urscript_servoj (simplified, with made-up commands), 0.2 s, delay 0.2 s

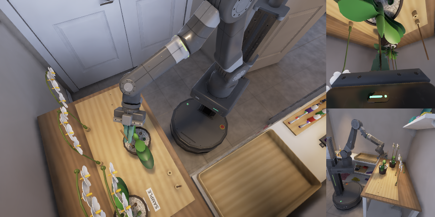R joints 22 35 79 52 46 -81, 646 -149 260, 64 35 -68, -47 88 1, 4. Torso joints 489. Base. Camera 708 57 874, -37 -26 -89, -62 79 2
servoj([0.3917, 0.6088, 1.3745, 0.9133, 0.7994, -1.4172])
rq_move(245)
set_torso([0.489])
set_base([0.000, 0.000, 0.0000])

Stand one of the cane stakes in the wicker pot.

servoj([0.4056, 0.6135, 1.3836, 0.9226, 0.8009, -1.4410])
rq_move(254)
set_base([0.000, 0.000, -0.0001])
